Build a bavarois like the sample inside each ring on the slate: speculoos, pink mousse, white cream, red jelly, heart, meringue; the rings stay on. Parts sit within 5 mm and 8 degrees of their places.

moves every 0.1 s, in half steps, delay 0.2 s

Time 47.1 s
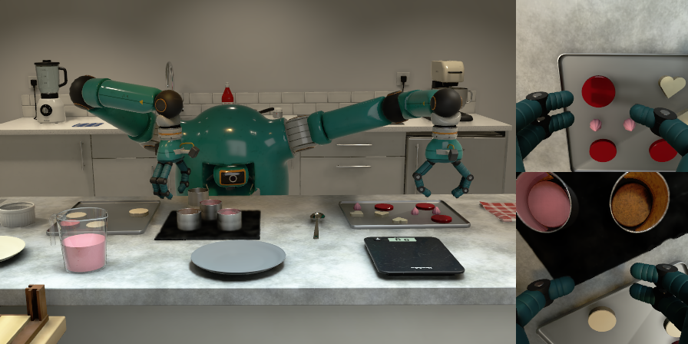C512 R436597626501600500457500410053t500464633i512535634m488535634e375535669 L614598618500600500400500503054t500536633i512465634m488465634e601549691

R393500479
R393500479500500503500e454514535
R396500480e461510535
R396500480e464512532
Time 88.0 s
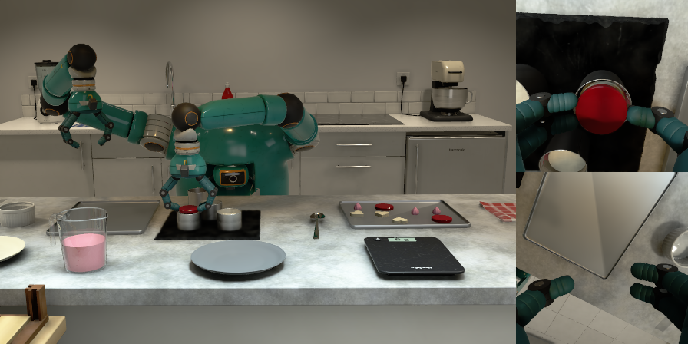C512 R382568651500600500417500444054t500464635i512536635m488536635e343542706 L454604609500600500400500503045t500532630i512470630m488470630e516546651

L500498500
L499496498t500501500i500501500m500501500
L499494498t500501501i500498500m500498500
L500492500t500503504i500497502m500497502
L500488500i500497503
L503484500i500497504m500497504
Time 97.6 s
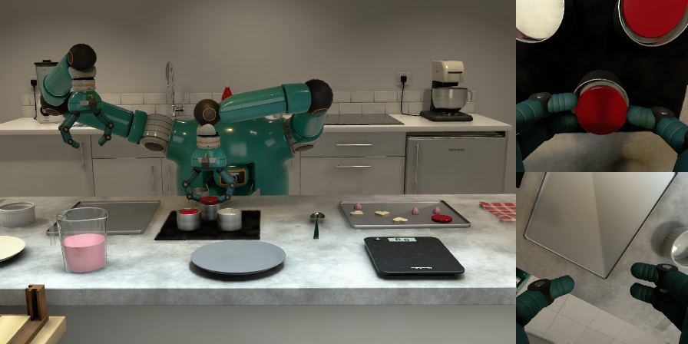C512 R382568651500600500417500444054t500464635i512536635m488536635e343542706 L465604630500600500400500508045t500532630i512470630m488470630e536538653

hold
L502498499
L502496499t500501500m500501500
L502494499t500501501i500498500m500498501
L500492500t500503504i500497502m500497503
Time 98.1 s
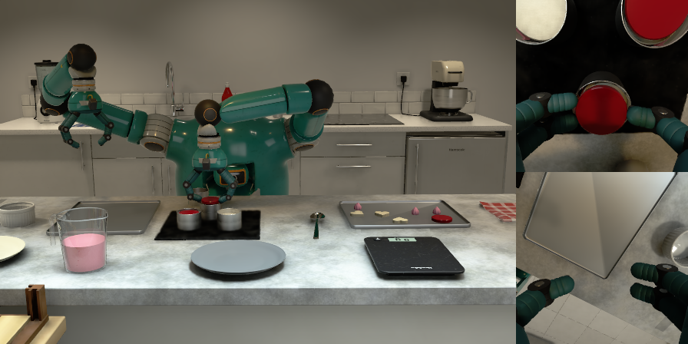C512 R382568651500600500417500444054t500464635i512536635m488536635e343542706 L466604630500600500400500508045t500532630i512470630m488470630e537538653

L499488498
L502484499t500501502i500497504m500497503
L514482500t500501501
L533480499
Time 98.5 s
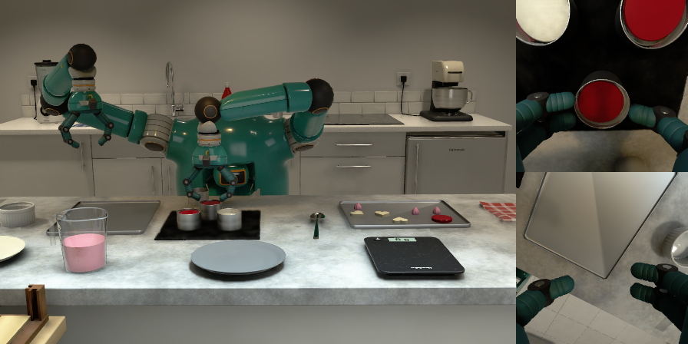C512 R382568651500600500417500444054t500464635i512536635m488536635e343542706 L466601630500600500400500508052t500535633i512466633m488466633e537537653

L561484497500504500500t500501500
L586490494500506500500
L600494494500508500500e589500523
L606498495500510500500e588502529
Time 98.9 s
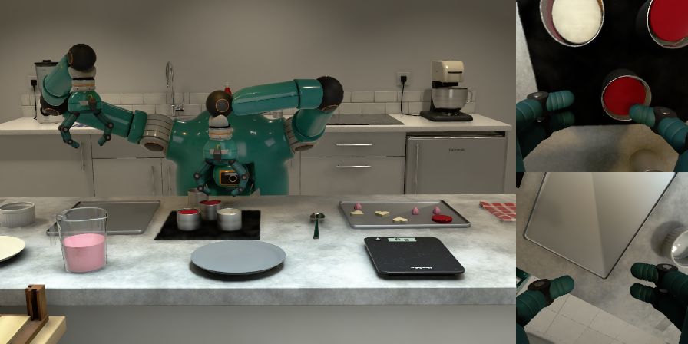C512 R381568651500600500417500444054t500464635i512536635m488536635e343542706 L476598629500600500401500510053t500536634i512465635m488465634e544536655

L607500493502510499500e588510532
L606500492502510499500e582514533
L606500492500510500500e579512540
L607500493500510500500e575512545
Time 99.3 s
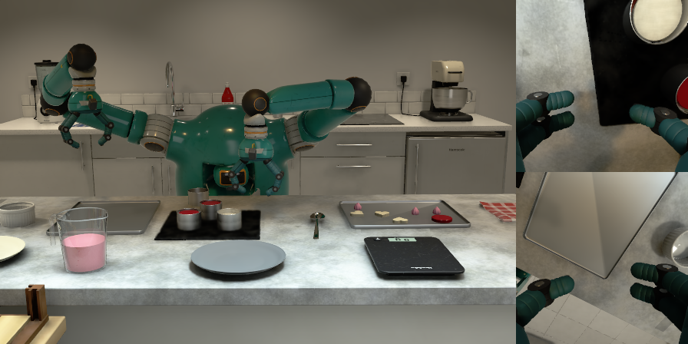C512 R382568651500600500417500444054t500464635i512536635m488536635e343542706 L499597628500600500401500517054t500536633i512465635m488465634e563537661

L607500493499510498500
L606500492499510498500
L606500492502510499500
L607500493502510499500
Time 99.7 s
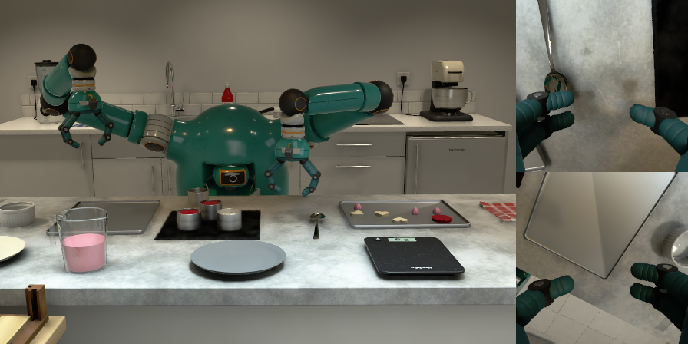C512 R382568651500600500417500444054t500464635i512536635m488536635e343542706 L525597626500600499403500526054t500536633i512465635m488465634e584541673

L607500493499510498500
L606500492499510498500e539508549
L606500492499512498500
L606498492500512500500
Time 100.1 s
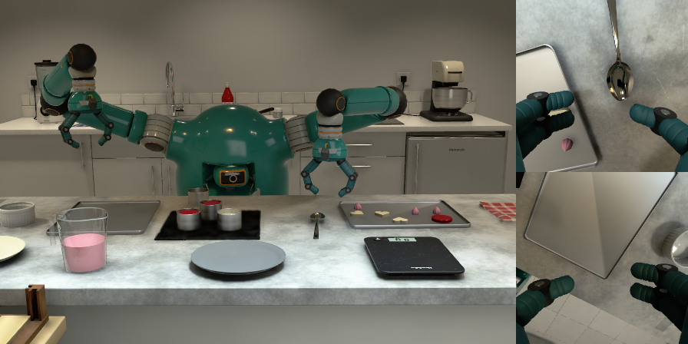C512 R382568651500600500417500444054t500464635i512536635m488536635e343542706 L546597625500600500405500532054t500536633i512465635m488465634e593545681

L606500492502510499500
L606500492500510497500
L607500493499510498500
L607500493499510498500
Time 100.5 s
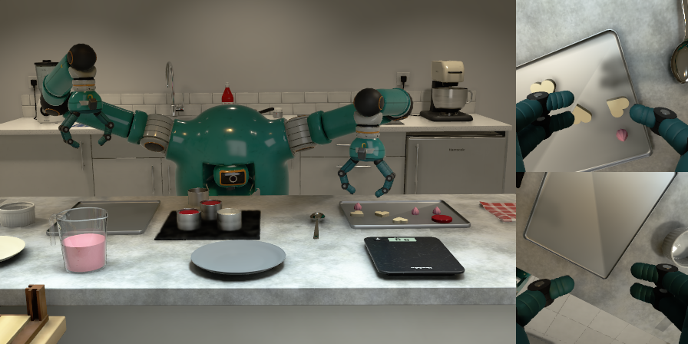C512 R382568651500600500417500444054t500464635i512536635m488536635e343542706 L569597623500600500408499540054t500536633i512465635m488465634e599547690

L609500492499510498500
L606500492499512498500
L604506491500512500500e501502502
L598514493500510497500e498500494
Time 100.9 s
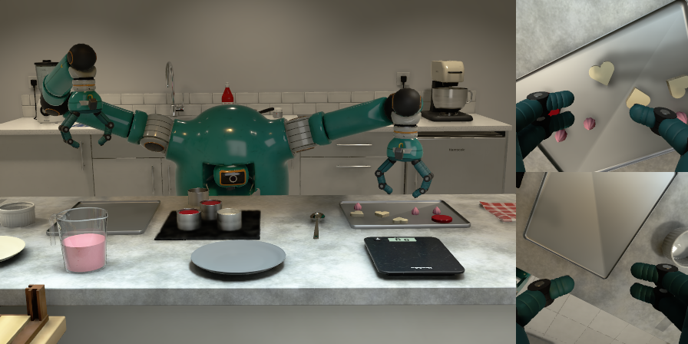C512 R382568651500600500417500444054t500464635i512536635m488536635e343542706 L593597621500600500412500547054t500536633i512465635m488465634e603550695

L579522494500510497500
L558530496499510498500
L533532499499510498500
L512526499
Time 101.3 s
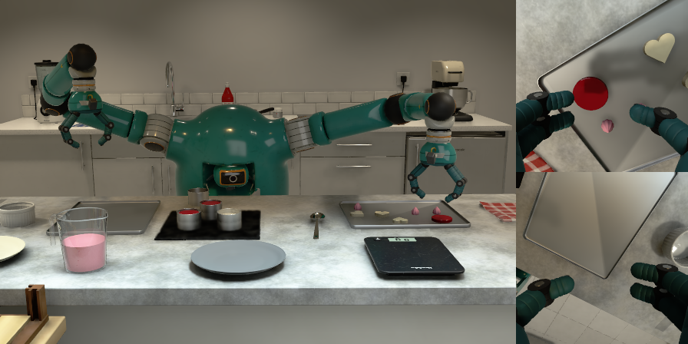C512 R382568651500600500417500444054t500464635i512536635m488536635e343542706 L612601620500600500416499554054t500536633i512465635m488465634e603551694

L502514499500504500500
hold
hold
hold
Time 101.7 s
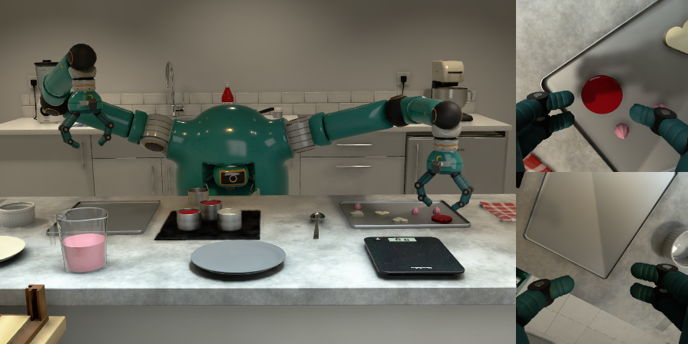C512 R382568651500600500417500444054t500464635i512536635m488536635e343542706 L615605620500600500418500557054t500536633i512465635m488465634e603552694

L500514500
L500530503
L500538503
L500536500
L500528500
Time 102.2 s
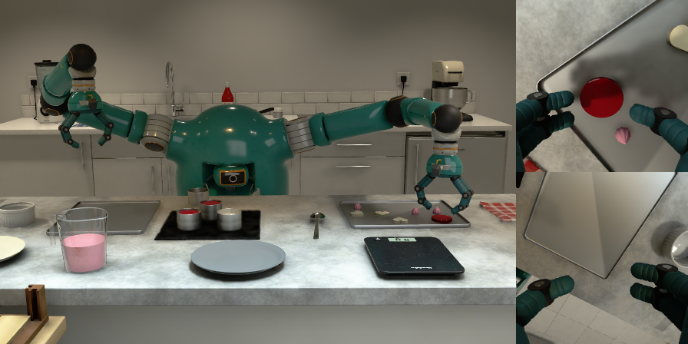C512 R382568651500600500417500444054t500464635i512536635m488536635e343542706 L615609620500600500418500557054t500536633i512465635m488465634e603553694

L500518500
L500510500
hold
hold
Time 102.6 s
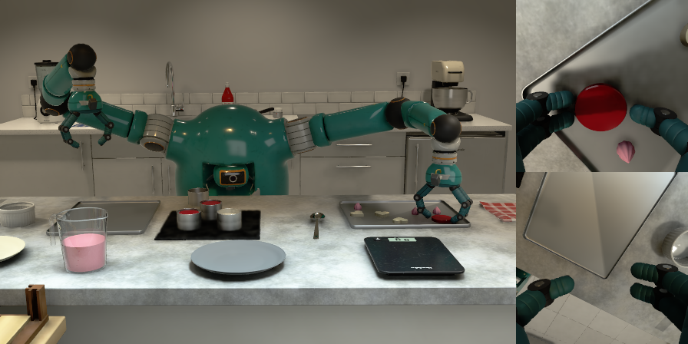C512 R381568651500600500417500444054t500464635i512536635m488536635e343542706 L615614620500600500418500557054t500536633i512465634m488465634e604554694

Lt500495497i500505496m500505496
hold
Li500505497m500505497
Lt500501501i500504499m500499500
Lt500501502i500499500m500501500
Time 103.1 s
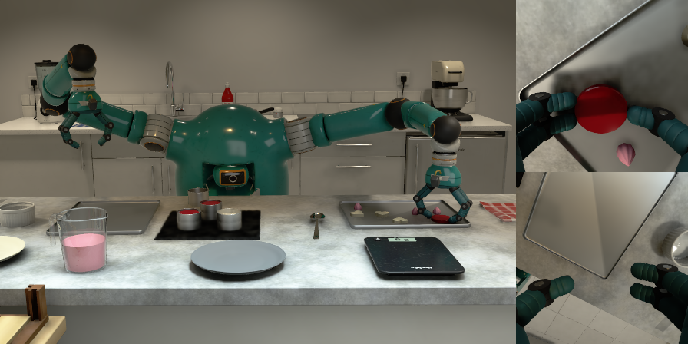C512 R381568651500600500417500444054t500464635i512536635m488536635e343542706 L615615620500600500418500557046t500532630i512469631m488469631e604554694

Li500499500
Lt500499500i500500499m500502500
Li500502499
hold
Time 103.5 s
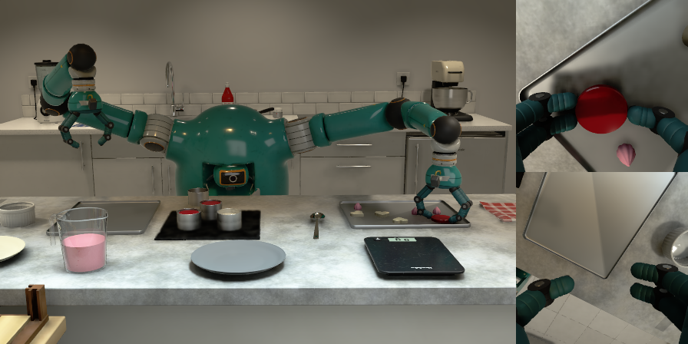C512 R381568651500600500417500444054t500464635i512536635m488536635e343542706 L615615620500600500418500557047t500533630i512469631m488469631e604554694

hold
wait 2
L500500500
L500498500
L500488500
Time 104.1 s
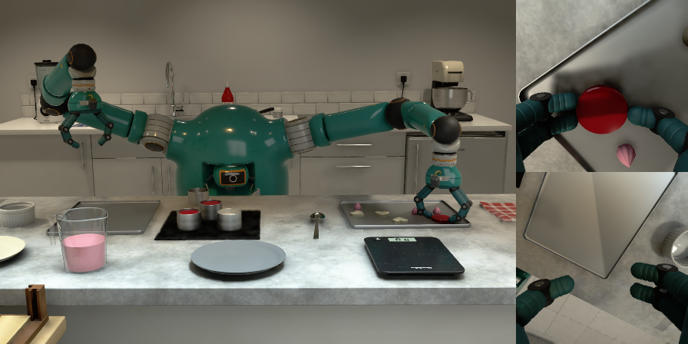C512 R381568651500600500417500444054t500464635i512536635m488536635e343542706 L615615620500600500418500557046t500533630i512470630m488469631e604554694

L498472501t500498499
L486454498
L465436495
L439436493
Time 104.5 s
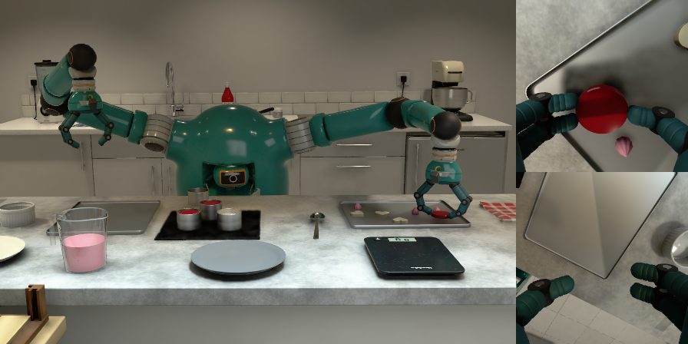C512 R382568651500600500417500444054t500464635i512536635m488536635e343542706 L614611620500600500418500557045t500532630i512470630m488470631e604554694

L419452493
L404470491t500497499i500502500m500503499e488482486
L397484489
L395494490
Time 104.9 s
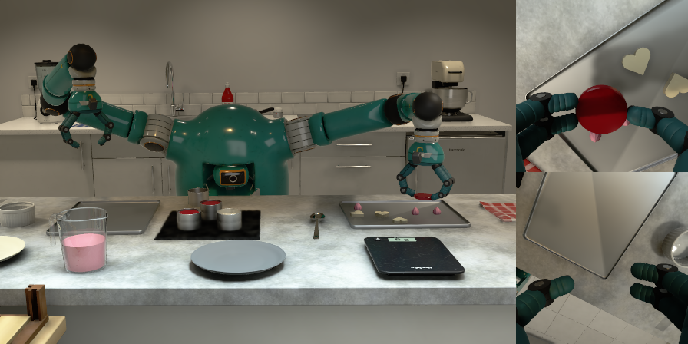C512 R382568651500600500417500444054t500464635i512536635m488536635e343542706 L600599619500600500418500557045t500532629i512470630m488470631e602551693

L395500490i500502500
L395500490t500498500
L395500490
L395500490e470488460
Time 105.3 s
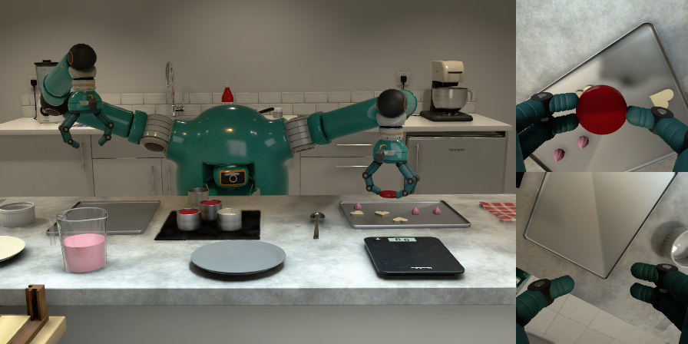C512 R382568651500600500417500444054t500464635i512536635m488536635e343542706 L577597616501600500418501557044t500531629i512471630m488470631e599548689

L395500490e464482459
L395500490
L397500489
L395500490
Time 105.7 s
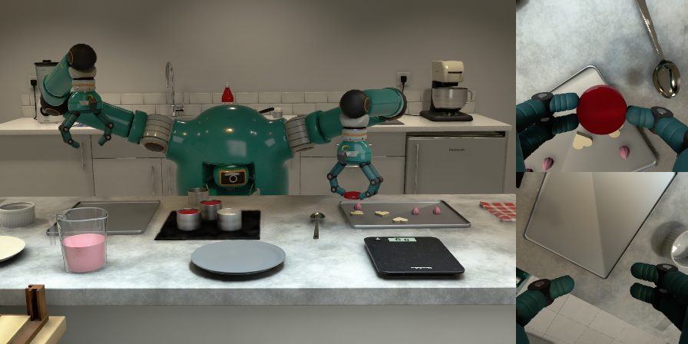C512 R382568651500600500417500444054t500464635i512536635m488536635e343542706 L555597614501600500418501557043t500531630i512471631m488471631e593546680

L395500490
L397500489e442488455
L397500489e435486455
L395500490e435490460
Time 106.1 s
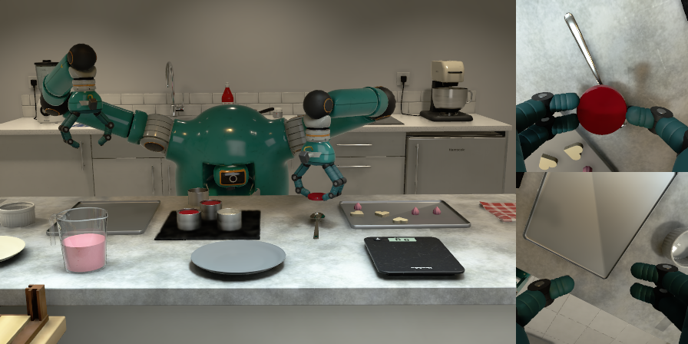C512 R382568651500600500417500444054t500464635i512536635m488536635e343542706 L532597612501600500418501557043t500531630i512471631m488471631e582544669

L395500490e430496459
L397500489e425496462
L397500489501500502500e420496466
L398502490i500502499m500502500
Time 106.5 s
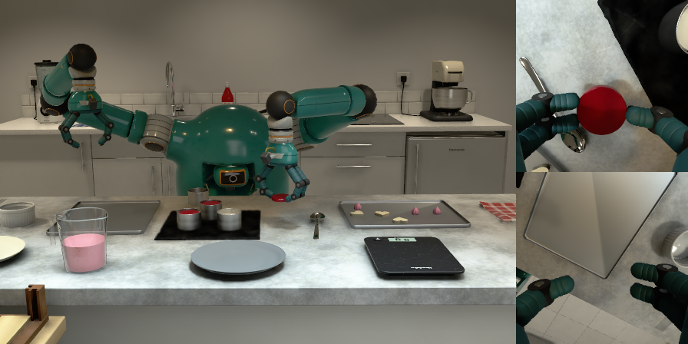C512 R382568651500600500417500444054t500464635i512536635m488536635e343542706 L509598610501600500418501557043t500531630i512471631m488471630e567542660

L401506491
L415512491
L431518492
L453522496
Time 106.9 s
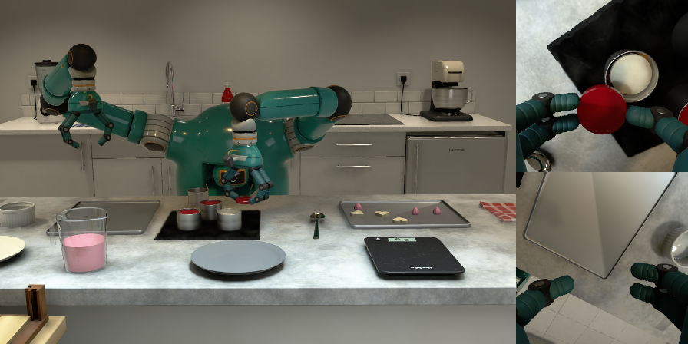C512 R381568651500600500417500444054t500464635i512536635m488536635e343542706 L487598608500600501418500557043t500531630i512472630m488471631e549542653

L474524498498500501500
L492518499
L499508498
hold
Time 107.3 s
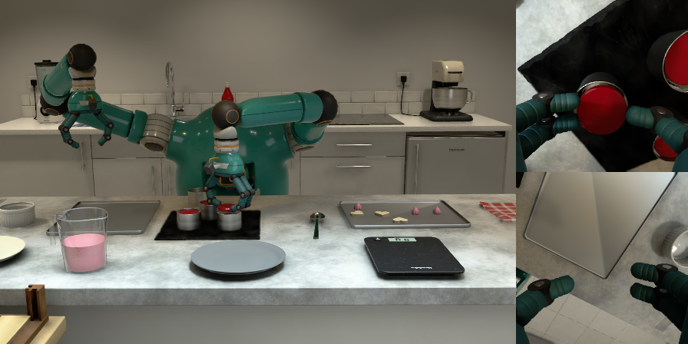C512 R382568651500600500417500444054t500464635i512536635m488536635e343542706 L478603607500600500418500557042t500531630i512472630m488471631e539545650

L500500500
hold
L503500500
L507500503
L507500503
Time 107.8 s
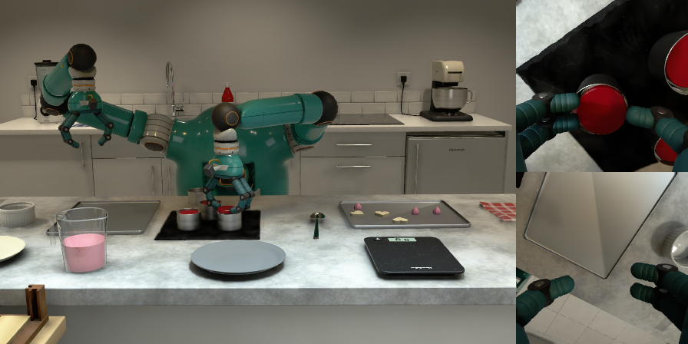C512 R382568651500600500417500444054t500464635i512536635m488536635e343542706 L478604607500600500418500557042t500531630i512472630m488471631e539545650

hold
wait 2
Lt500499500i500501500m500501500
L501498502t500499500i500501500m500501500
L501494502t500502500i500498500m500498500
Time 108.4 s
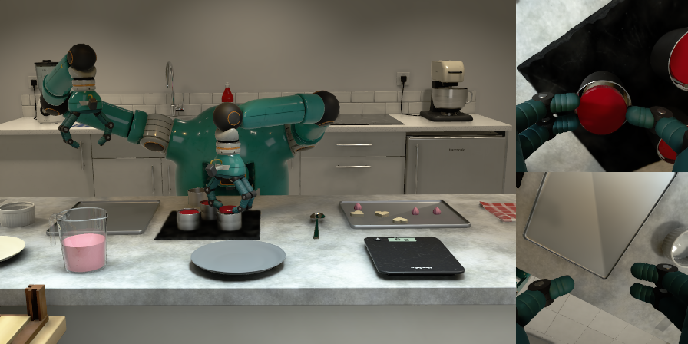C512 R382568651500600500417500444054t500464635i512536635m488536635e343542706 L479604607500600500418500557042t500531630i512472630m488471631e540545650

L500490500t500503500i500497500m500497500
L500488500t500504502i500496502m500496502
L503486500
L514482500t500501501i500497502
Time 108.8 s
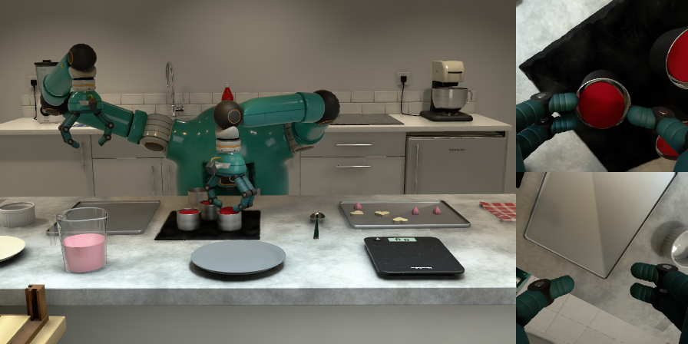C512 R382568651500600500417500444054t500464635i512536635m488536635e343542706 L479602607500600500418500557046t500533630i512470630m488469631e541545650

L531480503
L558484506e550484516
L583490508500502500500
L599494509500504500500
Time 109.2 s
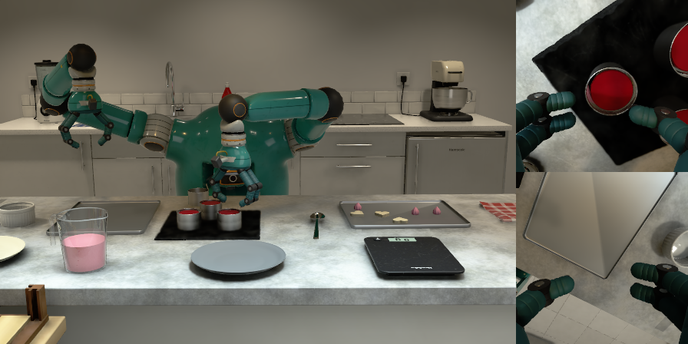C512 R381568651500600500417500444054t500464635i512536635m488536635e343542706 L484598608500600500418500557051t500535631i512467632m488467633e543543651

L605498510500506500500
L606500512502506499500
L606500512502506499500
L605500510500506500500e573504542
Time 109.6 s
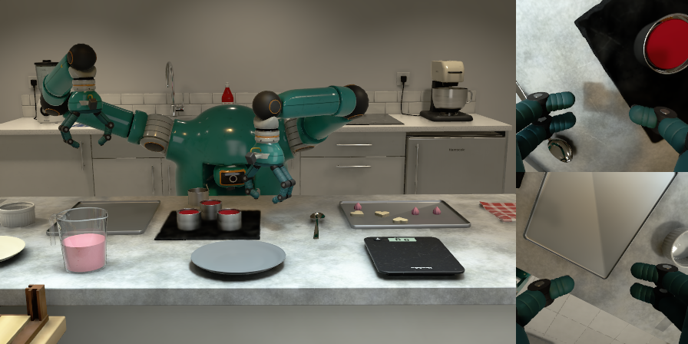C512 R382568651500600500417500444054t500464635i512536635m488536635e343542706 L506597610500600500420500560051t500535631i512467632m488467633e561542657

L605500510500504500500e566498546
L605498510502504499500e562504547
L606500512502506499500e559510547
L605500510500506500500
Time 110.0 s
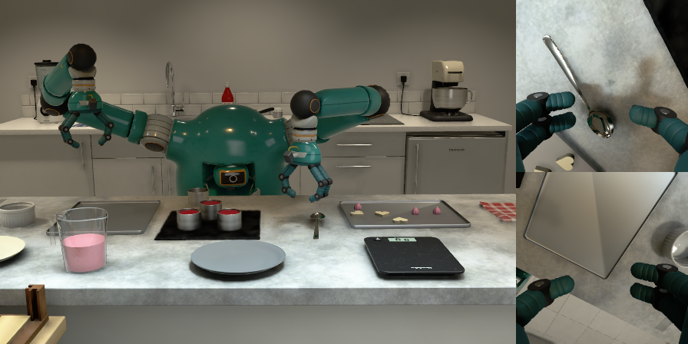C512 R382568651500600500417500444054t500464635i512536635m488536635e343542706 L529597612500600500422500563051t500535631i512467632m488467633e577543666

L605500510499504498500
L606502509500504497500
L605500510500506500500
L606500509500506500500
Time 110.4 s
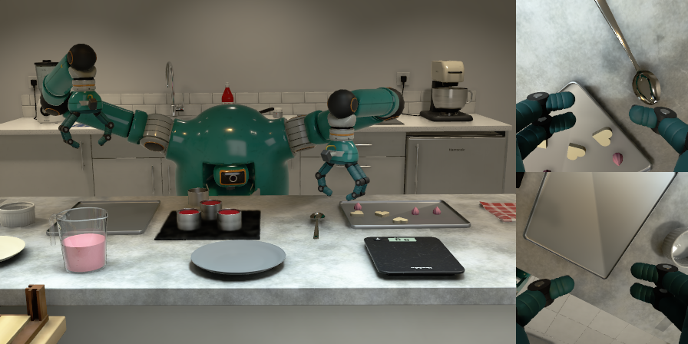C512 R382568651500600500417500444054t500464635i512536635m488536635e343542706 L552597614500600500425500566051t500535631i512467632m488467633e590545677

L605502510499504498500
L599510509500504497500
L592518509502506499500
L571530507500506500500e514506524
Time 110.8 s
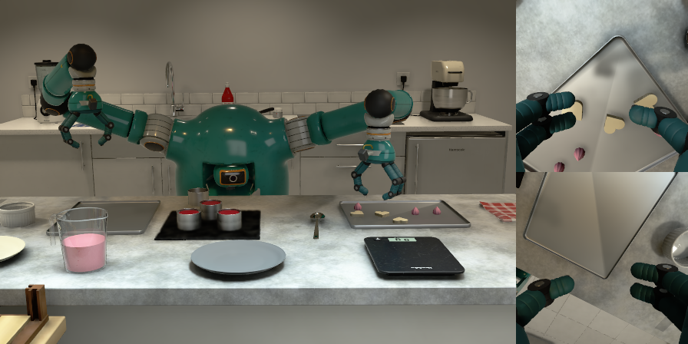C512 R382568651500600500417500444054t500464635i512536635m488536635e343542706 L575598617500600500427500569051t500535631i512467632m488467633e598548686

L547540504499504498500
L520536501499504498500
L504528499500504500500
L498516501
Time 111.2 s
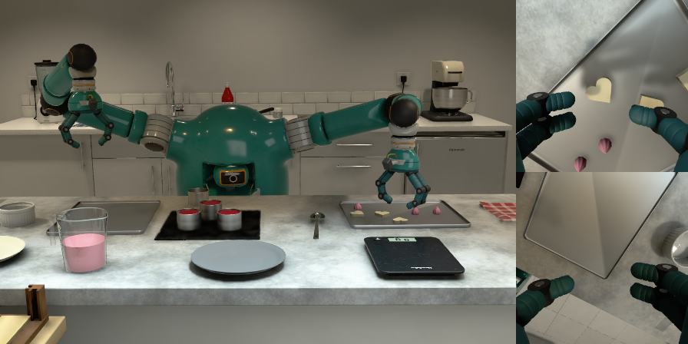C512 R382568651500600500417500444054t500464635i512536635m488536635e343542706 L589605618500600500430500571051t500535631i512467632m488467633e601550691

hold
hold
hold
L500504497t500494498i500505498m500504498
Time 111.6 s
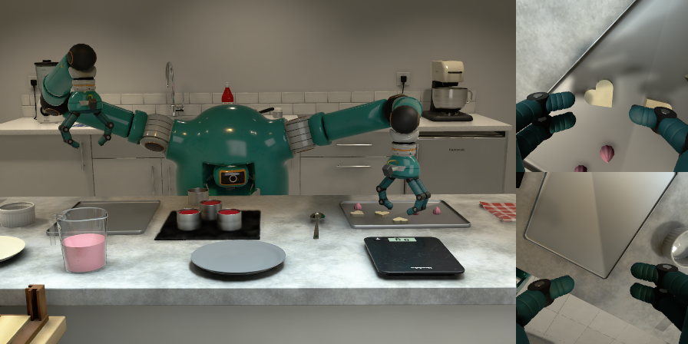C512 R382568651500600500417500444054t500464635i512536635m488536635e343542706 L588608618500600500431500573051t500535631i512467632m488467633e602551692

L499510496
L498516497m500504498
L499518498t500497499i500505499m500504499
L499518498t500496500i500501500m500501500
L499518498t500496500i500501500m500501500
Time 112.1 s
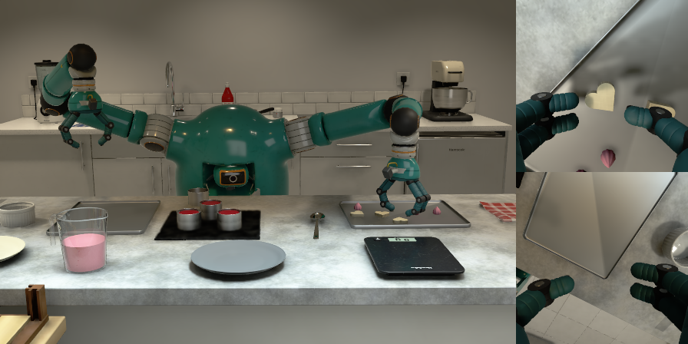C512 R382568651500600500417500444054t500464635i512536635m488536635e343542706 L588609617500600500431500572042t500530629i512471631m488470631e602552691

L499514498500498500500t500500501
L500512500t500501500i500501500m500502500
L500510500t500501500i500502500
L500506500t500499499m500502499
